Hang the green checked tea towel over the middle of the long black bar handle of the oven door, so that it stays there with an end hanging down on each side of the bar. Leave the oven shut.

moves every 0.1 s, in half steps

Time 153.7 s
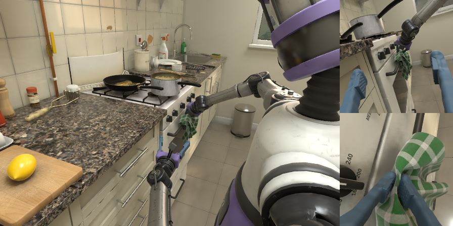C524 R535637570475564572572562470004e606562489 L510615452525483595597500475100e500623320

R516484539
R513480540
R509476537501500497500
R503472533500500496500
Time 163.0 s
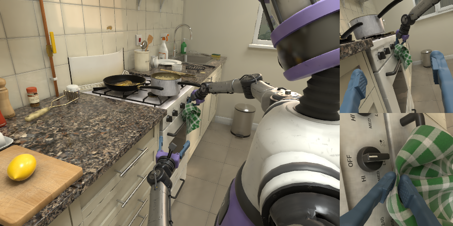C524 R538628588461573557542569441004e597564490 L510615452525483595597500475100e501623320

hold
hold
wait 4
R502508504
R504518505502502499500
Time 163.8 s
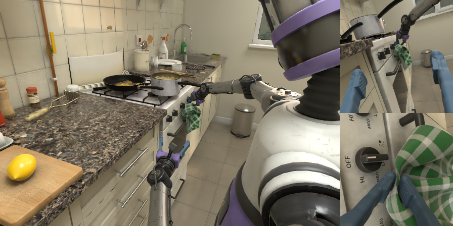C524 R538629589461573557542569441004e596564490 L510615452525483595597500475100e501623320

R505524507
R506524508502502499500
R505524507504504498500
R505522507
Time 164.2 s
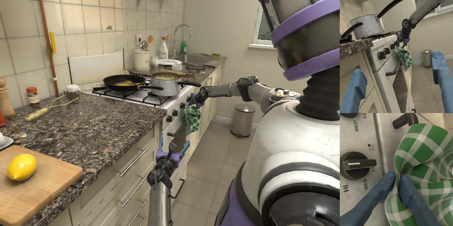C524 R539634590463572559541570441004e594567490 L510615452525483595597500475100e501623320

R506522508502502499500
R505522507502502499500
R503514503
hold
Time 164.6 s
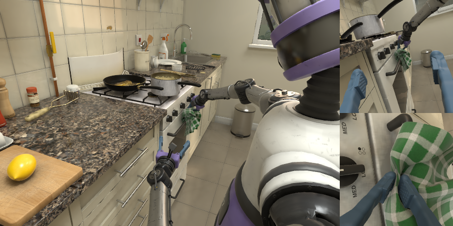C524 R540638591464571560541570442004e592570490 L510615452525483595597500475100e501623320

hold
hold
hold
hold
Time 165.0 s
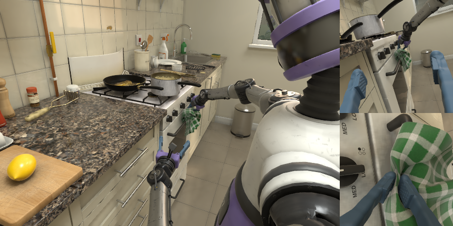C524 R540638591464571560541570442004e592570490 L510615452525483595597500475100e501623320

hold
hold
hold
hold
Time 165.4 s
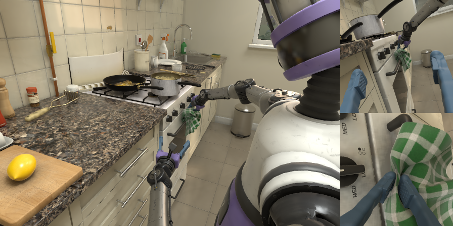C524 R541638591464571560541570442004e592570490 L510615452525483595597500475100e501623320

hold
hold
hold
hold
hold
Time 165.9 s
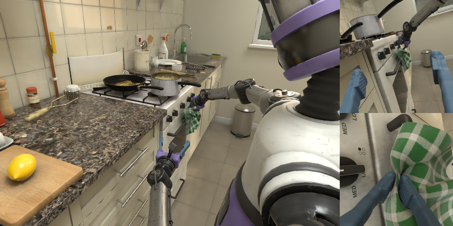C524 R541638591464571560541570442004e592570490 L510615452525483595597500475100e501623320

R497498488504502498500
R495498472506504500500e532460504
R493498464507504501500e534460503
R493500464506502500500e534474499
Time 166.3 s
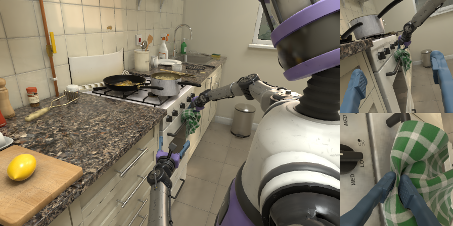C524 R540637588466569563540572443004e597564490 L510615452525483595597500475100e501623320

R493500464506502500500e534488499
R492498464507502501500e535496496
R492498466509502501500
R492500466508502499500
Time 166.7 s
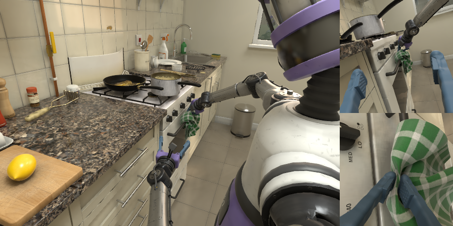C524 R538637579467565568540575447004e604562490 L510615452525483595597500475100e501623320

R489500468507500495500
R487500469506498493500
R485502469505498491500
R485502469503496488500
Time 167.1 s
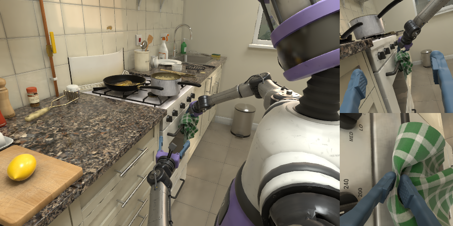C524 R536637572469563571543576451004e607562489 L510615452525483595597500475100e501623320

R483504470503496488500
R485502474503496488500
R489502483
hold
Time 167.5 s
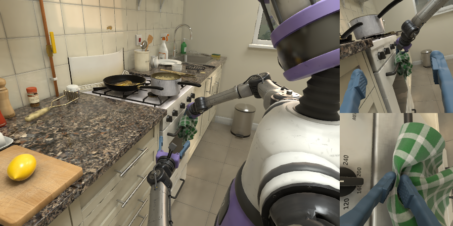C524 R533638566473564572551573454004e606562489 L510615452525483595597500475100e501623320

hold
hold
hold
hold
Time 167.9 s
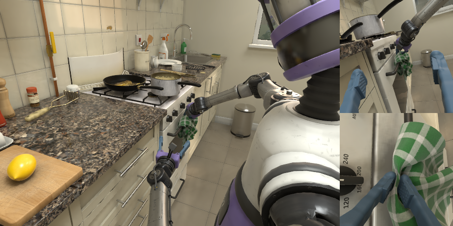C524 R532638566473564572551573454004e606562489 L510615452525483595597500475100e501623320

hold
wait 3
R501502502501496493500
R499506503501492487500
R497508503502488480500
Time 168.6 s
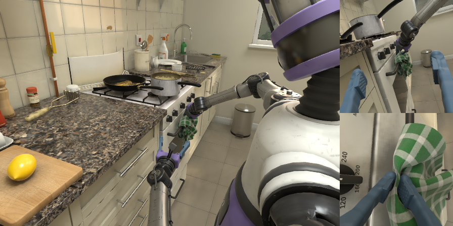C524 R532639566474565571556570456004e605562490 L510615452525483595597500475100e501623320

R497508503503486475500
R500510504502486473500
R500510504503486475500
R497508503502488480500
